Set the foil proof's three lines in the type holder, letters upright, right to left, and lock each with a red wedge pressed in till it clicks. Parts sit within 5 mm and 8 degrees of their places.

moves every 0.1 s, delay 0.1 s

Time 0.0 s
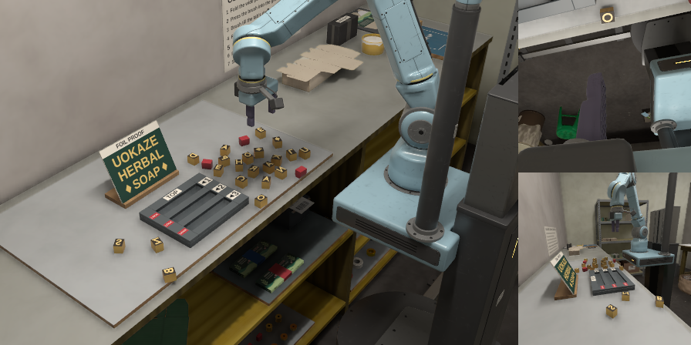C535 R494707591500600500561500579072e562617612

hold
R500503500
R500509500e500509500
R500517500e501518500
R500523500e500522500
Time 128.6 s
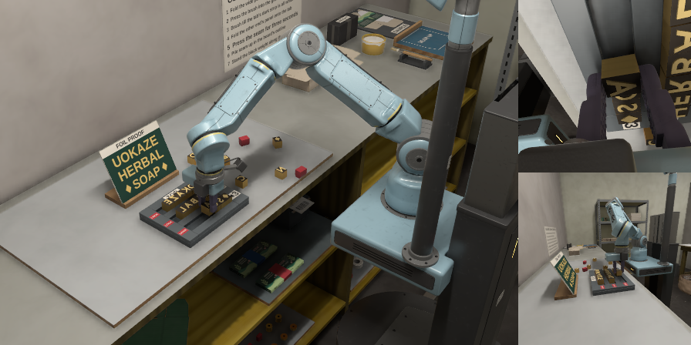C535 R469755568500600501421499561026e523667616

R500507501
R501506500
R501504500
hold
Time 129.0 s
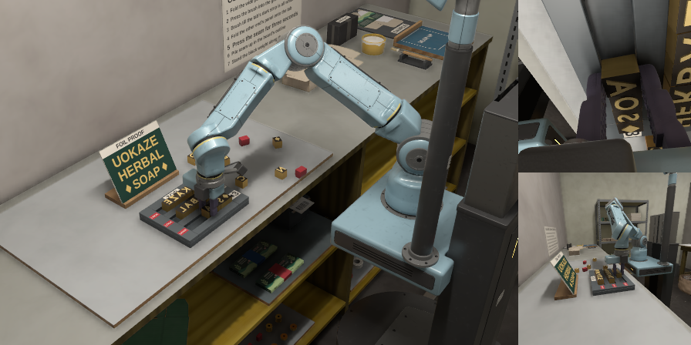C535 R469758568500600501421500561026e522668616

R500500501
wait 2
R500500500500500500510
R500500500500500500506
hold
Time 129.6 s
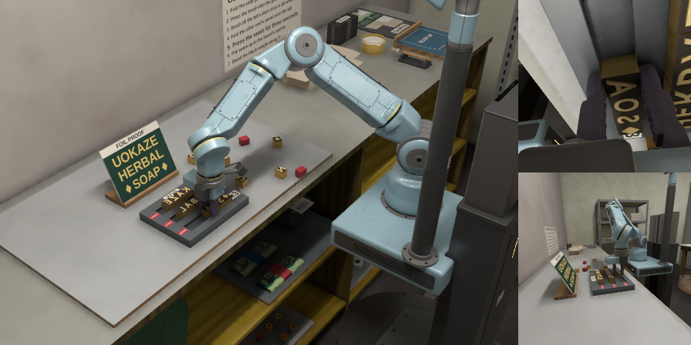C535 R469759568500600501421500561027e522668616

hold
hold
hold
R500494499e501500503
R501489500
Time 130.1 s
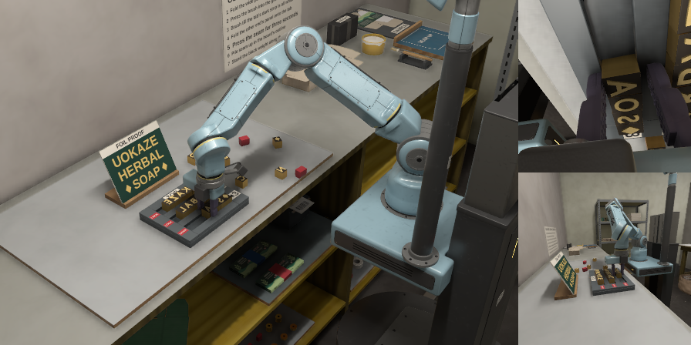C535 R469758568500600501421500561032e522668616

R501487503500502500500
R500488507500506500505
R500492516500514500500
R500495526500522500500
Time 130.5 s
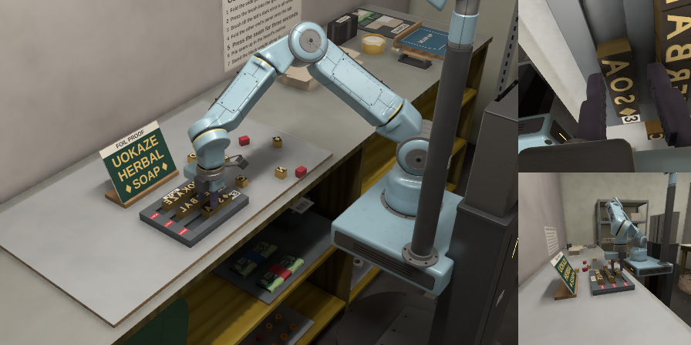C535 R469753570500600501425499567036e524666618

R500498535500530500500
R500499541500535500500
R500500544500537500500
R501500546500538500500
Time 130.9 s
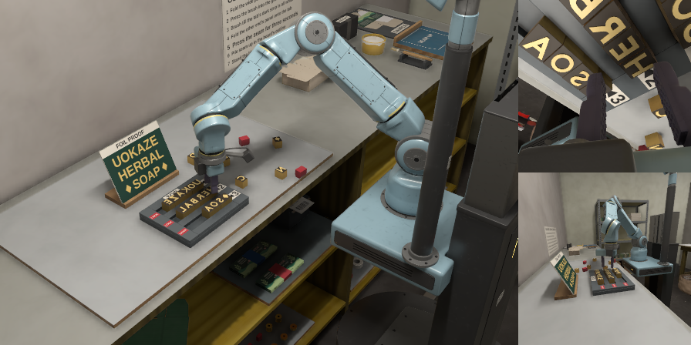C535 R469752586500600501463499593037e529662623

R501500545500538500500e511494517
R500500545500538500500
R500500546500538500500
R500500544500538500500
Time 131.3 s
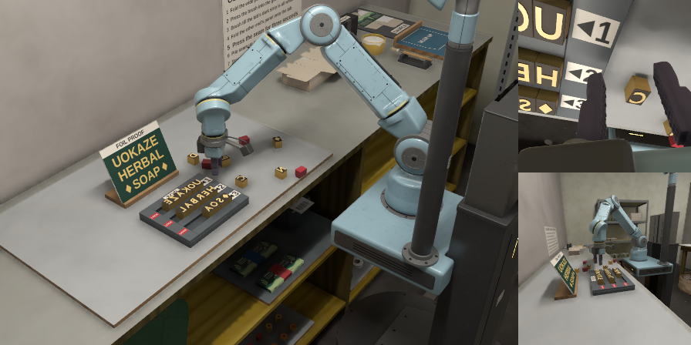C535 R469752606501600500520500598037e534659630

R500502545500538500500
R500505543500536500500
R501506537500531500500
R500508528500524500500
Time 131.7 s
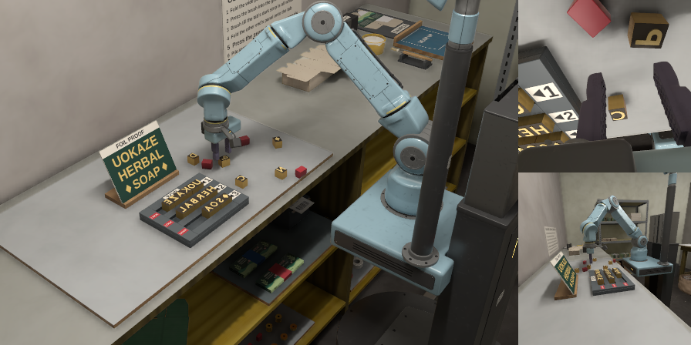C535 R469754625501600500569500572037e537658634

R500508518500515500500
R500506509500508500500
R500503503
R500501501
